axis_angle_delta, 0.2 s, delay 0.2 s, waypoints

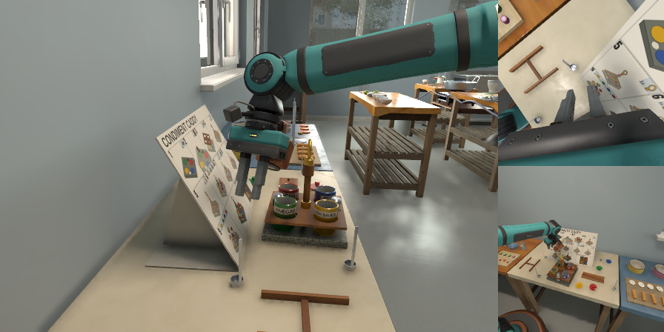R 634 -34 153, 11 36 -93, 95 -30 0, 24. Camera 503 576 408, 20 -93 -31, -98 -21 1

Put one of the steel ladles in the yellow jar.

position: -0.4 5.8 -0.8; rotation: -0.06 0.02 -1.00 16.5
